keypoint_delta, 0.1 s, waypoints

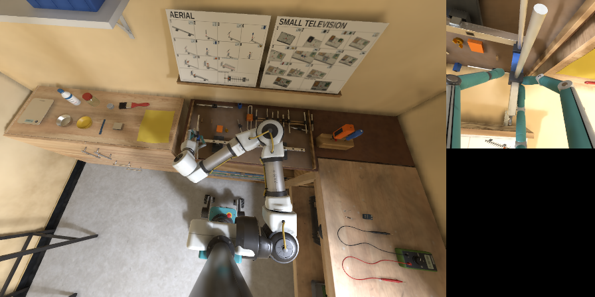R -168 786 391, -2 63 78, -93 -30 22, 26, tips 0 -40 200, 7 4 199, -8 6 200. Base. Camera 934, 0 93 36, 100 0 0

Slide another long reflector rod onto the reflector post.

R497498500496499501505501499i498494499m498498500 B500500500
